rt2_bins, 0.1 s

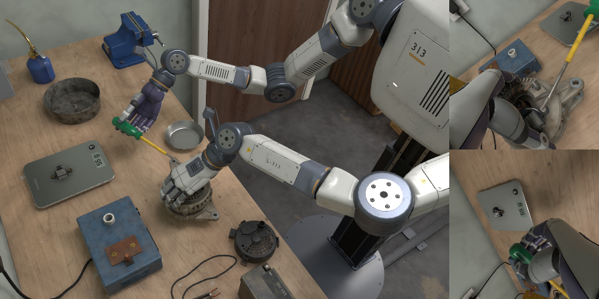R 660 -435 168, 87 48 -2, 12 -25 -96, 19, tips 18 33 123, 22 68 125, 4 66 124, -13 65 122, -28 64 109. L 592 -204 109, -2 -14 -99, -99 11 1, 96, tips 30 21 119, 20 -107 123, 2 -105 126, -12 -101 123, -27 -96 107. Base. Camera 833 280 914, -38 -52 -77, -85 53 6

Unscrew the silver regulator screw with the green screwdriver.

0 132 130 128 128 128 134 243 128 128 128 128 128 128 128 128 128 128 128 128 128 128 128 128 128 128 128 128 128 0 128 128 128 128 128 128 128 128 128 128 128 128 128 128 128 128 128 128
